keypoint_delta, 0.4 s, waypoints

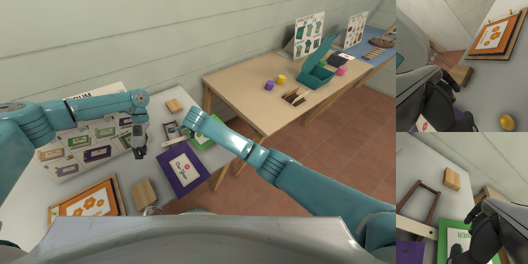R -29 514 381, 0 100 0, -5 0 100, 29, tips 16 16 107, 16 77 107, 7 44 74. L -232 512 272, -1 100 -2, -5 2 100, 29, tips 16 -17 107, 16 -77 108, 6 -44 74. Base. Head 0 54. Camera 1434, 0 81 58, 100 0 0

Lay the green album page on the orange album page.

R499500499501499500501499500t499499500i500500500m500500500 L499500499501499505501500496t500501500i500500500m500500500 B534425400
